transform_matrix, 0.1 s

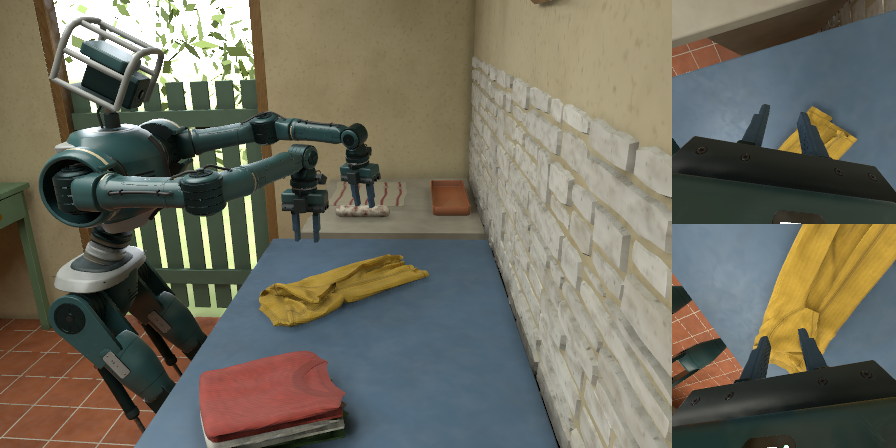R 519 -14 950, -1 0 -100, 99 -12 -1, 40. L 643 263 957, 10 13 -99, 88 -47 3, 40. Base. Camera 804 -1367 1449, -14 94 -32, 99 14 -4
right matrix: 0.123 0.992 -0.006 0.519 0.992 -0.123 -0.005 -0.014 -0.005 -0.005 -1.000 0.950; gripper: 0.040
left matrix: 0.461 0.882 0.101 0.643 0.872 -0.471 0.134 0.263 0.166 0.027 -0.986 0.957; gripper: 0.040
base: 0.000 0.000 0.000

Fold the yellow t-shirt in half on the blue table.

right matrix: 0.123 0.992 -0.005 0.520 0.992 -0.123 -0.004 -0.014 -0.004 -0.005 -1.000 0.950
left matrix: 0.459 0.882 0.101 0.643 0.872 -0.470 0.135 0.262 0.167 0.026 -0.986 0.957
base: -0.013 -0.032 0.097
